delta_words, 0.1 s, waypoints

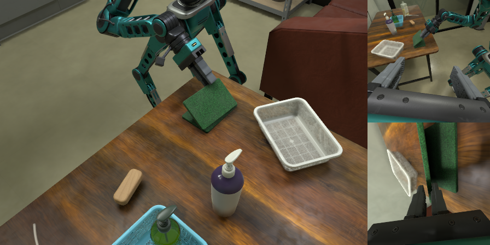R 54 649 752, 60 61 -52, -45 80 40, 16. L 387 421 1069, -71 45 -54, -48 25 84, 94. Camera 725, -2 74 67, 100 3 0

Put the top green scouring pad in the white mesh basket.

R right 2 down 4 near 2 tipaway 0 close 16 L right 0
